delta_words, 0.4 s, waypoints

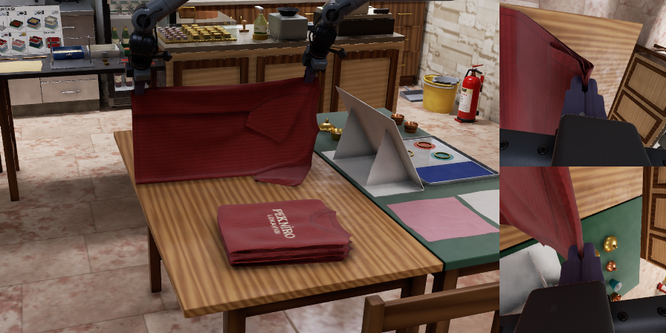R 222 570 2179, -17 85 51, -27 -53 80, 5. L -351 570 1984, -17 84 51, -27 -54 80, 4. Base. Camera 887, 1 39 92, 100 -2 0

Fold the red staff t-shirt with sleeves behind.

R right 0 tipright 1 open 1 L right 0 tipleft 1 close 4 B500500500
